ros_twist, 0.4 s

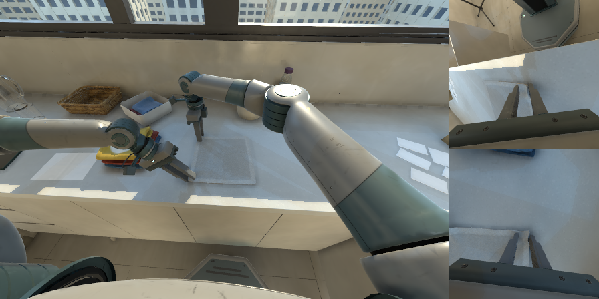R 658 182 23, 0 0 -100, 100 -2 0, 31. L 427 175 28, 3 -57 -82, -5 82 -57, 26. Base. Head 6 48. Camera 134 11 521, 67 7 -74, 10 -99 0

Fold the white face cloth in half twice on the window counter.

right_twist: {linear: {x: 0.005, y: 0.008, z: 0.054}, angular: {x: 0.00, y: 0.00, z: 0.40}}
right_gripper: {position: 0.037}
left_twist: {linear: {x: -0.005, y: 0.055, z: 0.025}, angular: {x: 0.21, y: 0.00, z: 0.00}}
left_gripper: {position: 0.031}
cmd_vel: {linear: {x: 0.000, y: 0.000}, angular: {z: 0.000}}
head: {pan: 0.00, tilt: 0.00}
